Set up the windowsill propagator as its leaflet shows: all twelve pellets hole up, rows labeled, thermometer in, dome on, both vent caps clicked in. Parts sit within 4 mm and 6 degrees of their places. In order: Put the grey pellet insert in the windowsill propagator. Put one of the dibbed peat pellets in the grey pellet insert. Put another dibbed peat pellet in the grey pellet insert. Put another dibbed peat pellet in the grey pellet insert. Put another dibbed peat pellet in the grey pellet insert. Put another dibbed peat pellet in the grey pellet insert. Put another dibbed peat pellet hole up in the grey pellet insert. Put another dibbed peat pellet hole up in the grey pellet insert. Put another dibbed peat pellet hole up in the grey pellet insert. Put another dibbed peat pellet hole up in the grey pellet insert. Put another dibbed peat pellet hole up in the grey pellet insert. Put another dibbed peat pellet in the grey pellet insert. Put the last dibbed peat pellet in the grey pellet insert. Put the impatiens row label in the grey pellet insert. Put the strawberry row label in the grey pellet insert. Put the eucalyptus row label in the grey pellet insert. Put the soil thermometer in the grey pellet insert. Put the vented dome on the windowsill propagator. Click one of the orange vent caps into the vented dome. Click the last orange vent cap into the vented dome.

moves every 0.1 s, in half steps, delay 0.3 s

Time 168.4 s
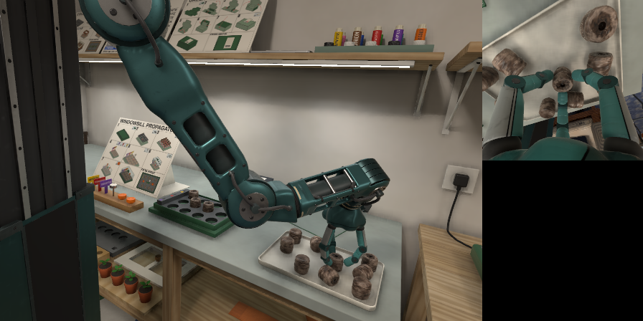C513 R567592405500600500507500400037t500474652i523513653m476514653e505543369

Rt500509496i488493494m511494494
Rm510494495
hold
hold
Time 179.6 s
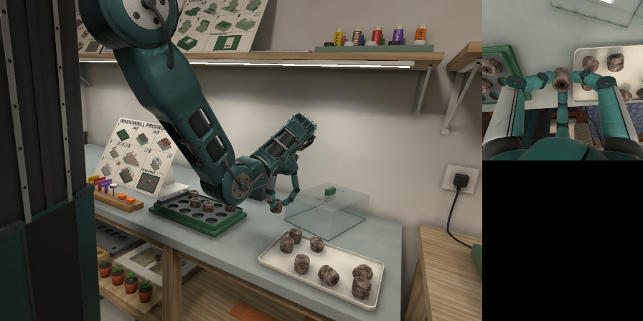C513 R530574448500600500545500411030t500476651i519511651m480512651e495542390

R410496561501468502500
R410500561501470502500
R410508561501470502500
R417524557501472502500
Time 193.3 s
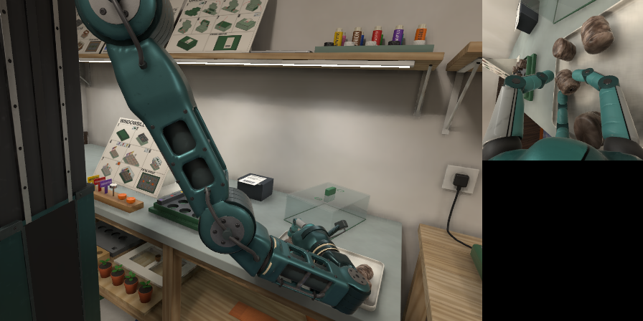C513 R542593418480547586510588454037t500475652i523513653m476514652e498549357

hold
Ri497498500m504498499
hold
R500488500i496498499
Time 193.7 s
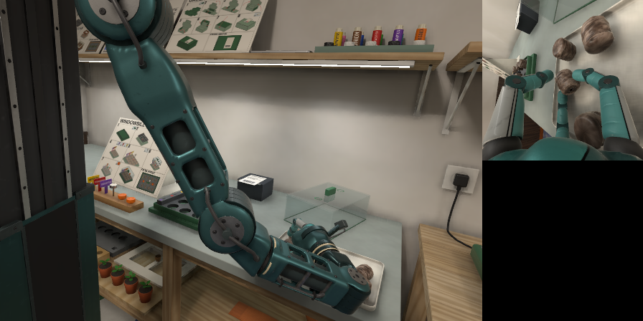C513 R542593418480547586510588454038t500474653i524514653m476514653e498549357

R500462500i496498498m504498498
R490444506496498498500
R469448518484496493500i496497498
R448462530472492488500m504497498
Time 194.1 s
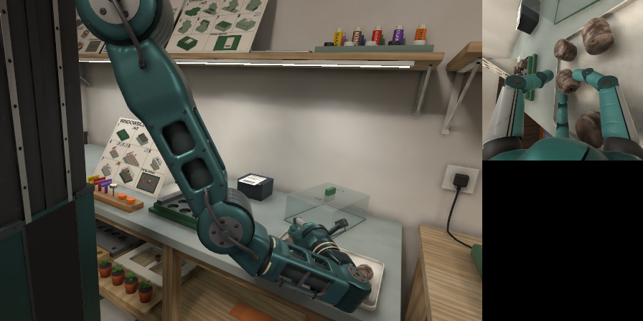C513 R542591418480547586510588454037t500474653i524514653m476514653e497549357

R439480535466490485500i495497498
R439490535468490484500
R439496535468490484500m505497499
R439496535466490485500i495497498
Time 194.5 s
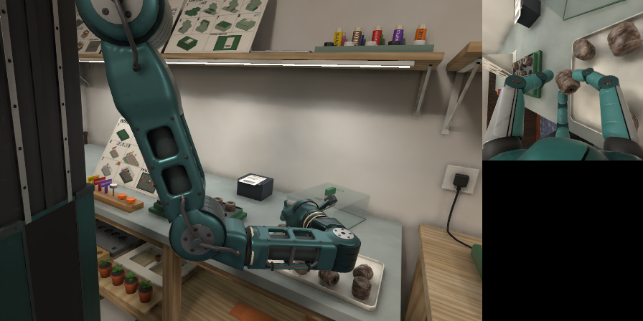C513 R535582422480560577518580442037t500474653i524514653m477513652e486553358

R437496534466490485500
R438496536465490483500
R438498536465490483500i494497498m506497498
R438496536466490485500
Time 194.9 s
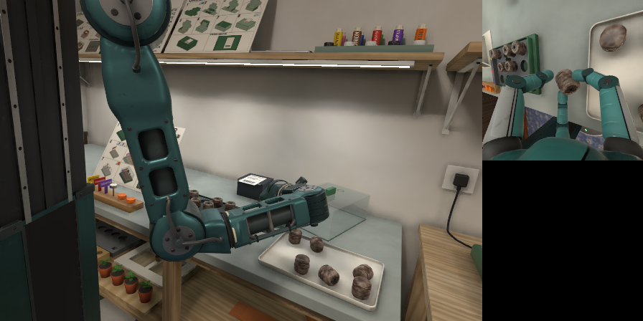C513 R522582429483580558530560426037t500474653i523513653m477513653e476556361

R438498536466490485500
R438498536466490485500
R438498536466490485500m506496497
R438498536466488485500i494496498
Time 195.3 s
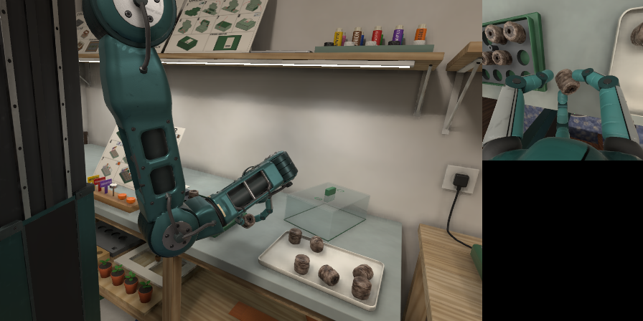C513 R511582435489592538540539417037t500474653i523513653m477513653e472556364

R439498538466488485500
R438498536466490485500i493496498
R438498536466490485500m507496498
R445502532470492487500
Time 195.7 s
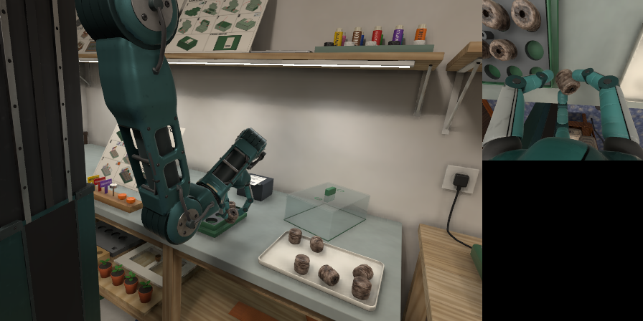C513 R496582443500599510551509414037t500474653i523513653m477513652e472555371

R458512524476494491500
R473516513485496495500m507496497
R489510504
Ri492496497
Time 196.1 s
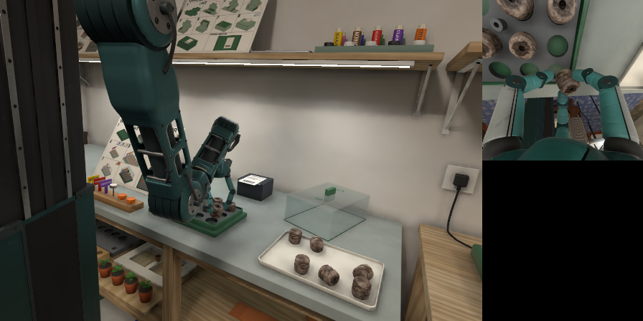C513 R485583449510599487556484419036t500474653i523513653m477513653e470552385

R502500499m507496497
hold
hold
R500512500
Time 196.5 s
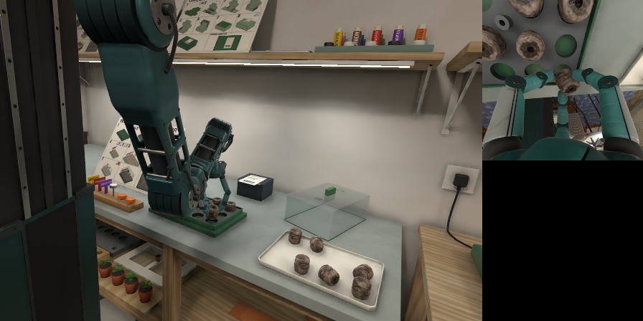C513 R482584450512598483556479420036t500474653i523513653m477513652e469551388

R499524498
R499526498503500501500i492495496
R498518504507500505500
R497510506511500507500m508496497
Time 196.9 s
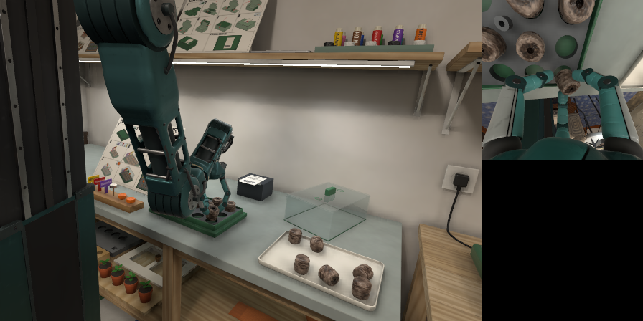C513 R482586450512598483557479420036t500474653i523513653m477513652e469551387

R497506506511500507500t500498499i494497497m506497497
Rt500496499i496498497m504498497
Rt500496500i497498498m503498498
R498500501i497499498m503499498
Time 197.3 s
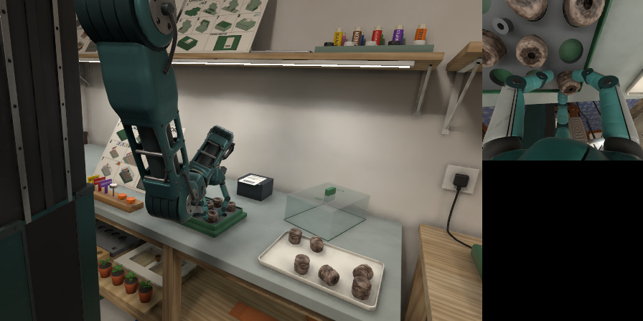C513 R482589451509599487557484419036t500474653i523513652m477513653e468552385

Ri498499499m502499499
hold
Ri499499500m501499500
Ri499500500
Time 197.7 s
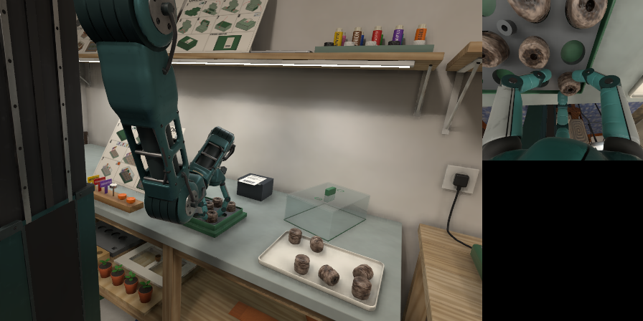C513 R481590451507599490557488419040t500470653i523513651m477514651e468552384

Rm501500500
R500496500i499500500
R500472500i500500501m500500499
R506446494t500498500i503502501m498501500
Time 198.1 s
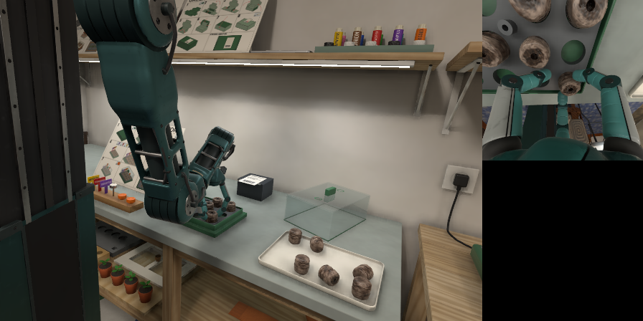C513 R481590451507599490557488419041t500470653i524514651m476514652e468552384

R530444476499508491500t500497500i504502500m496502500
R558458453496516481500i504502500
R576480435495522475500m497502501
R585494431497522474500
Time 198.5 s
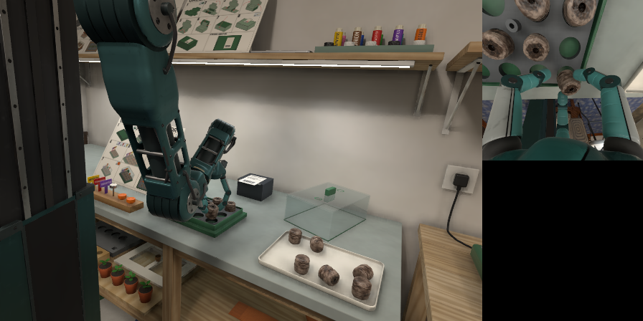C513 R482583451508599490557488419044t500469653i526515652m475515652e469552385

R588502429497524471500
R588502429497524471500
R586502430496524470500
R586502430495524471500
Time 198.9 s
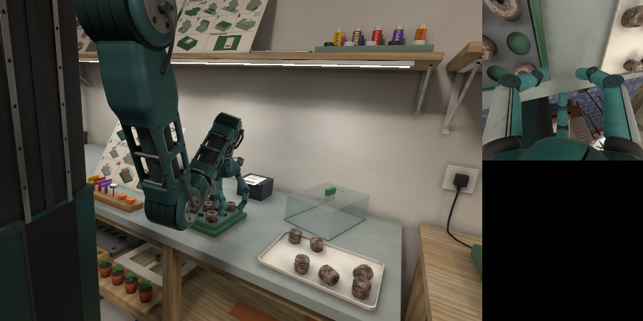C513 R496579440520597487543479412050t500467653i528516652m472516652e470553380

R588502429495524471500
R589502430497524471500
R589500430497524471500
R589502430496524470500
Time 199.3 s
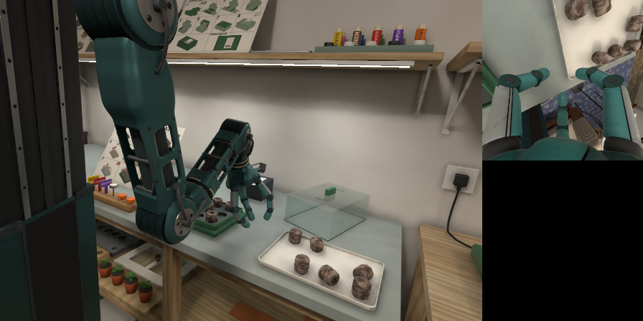C513 R517579423538590479520470407050t500467653i529517652m471517653e469556371

R587504431496524470500
R579510436497522474500
R554526457499514482500
R526542478498506489500
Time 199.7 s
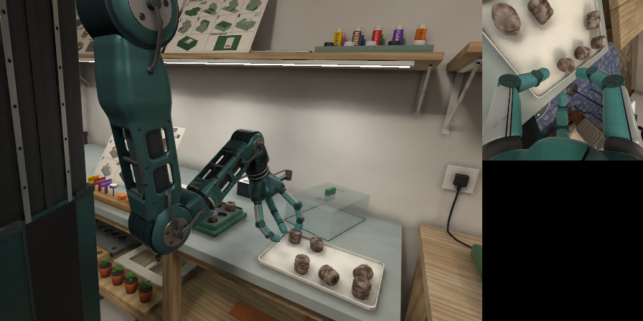C513 R534579410549582471500467406050t500467653i529517652m471517653e468557365

R508534493
hold
hold
hold
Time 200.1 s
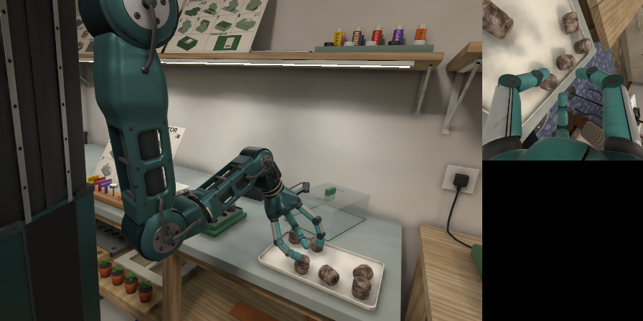C513 R546584400556575464484466407050t500467653i529517652m471517653e466557362

hold
R502512503
R502524503
R502528503
R499522503
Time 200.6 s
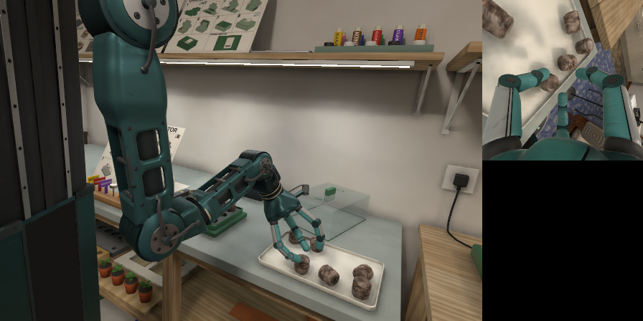C513 R546585400556574464484467407050t500467653i529517652m471517653e465557361

R500512500
R500506500
hold
Rt500503500i498499500m503499500
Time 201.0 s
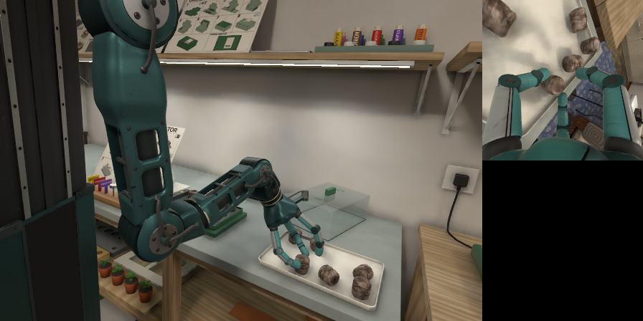C513 R546590401556574464484466407050t500467653i529517652m471517653e465557361

Rt500506500i496498500m504497500
hold
Rt500505500i496498500m505497500
Rt500502499i498499499m502499499
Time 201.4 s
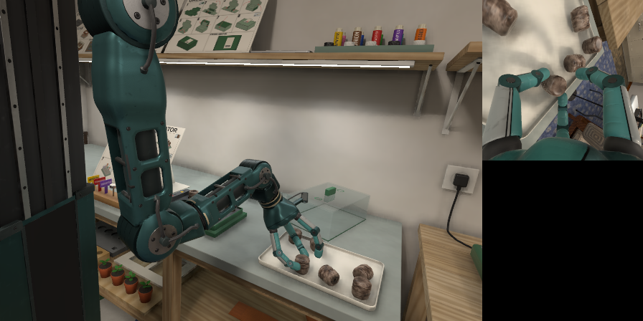C513 R546591401556574464485466407049t500467653i528516652m472516653e465557360

Rt500504498i496498498m505497498
Ri497498499
Rt500504499
Ri498499500
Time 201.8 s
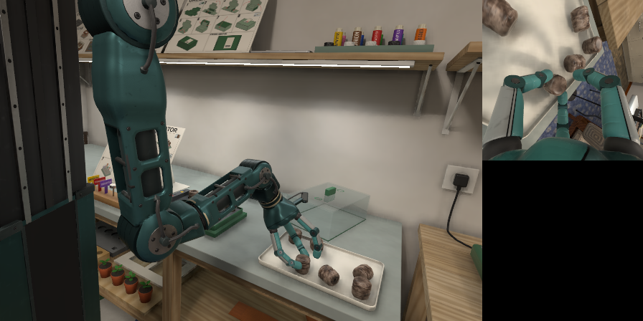C513 R546591401556574464485467407040t500472653i524514652m475514653e465557361

hold
hold
R502494499504500507500
R502488499509500516500
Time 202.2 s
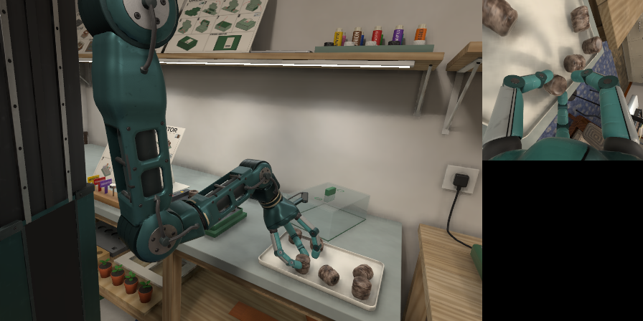C513 R546591401556574464485467407036t500473652i521512651m476514652e465557361

R504490502516500523500
R503496505519500528500
R504498507520500530500
R503502510521500532500
